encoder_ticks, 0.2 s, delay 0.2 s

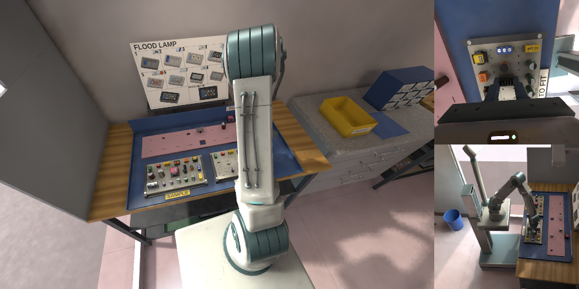R joints 4 31 -25 130 31 25 40, 402 -166 857, 0 0 -100, -100 8 0, 29. Torso joints 524. Base. Head -18 51. Camera -4 127 1530, 60 -19 -78, -31 -95 0
2098,2398,1765,3524,2398,2334,2506,29,524,0,0,2048,1844,2628

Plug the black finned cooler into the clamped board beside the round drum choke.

2096,2398,1762,3523,2399,2336,2512,44,525,0,0,2048,1846,2628
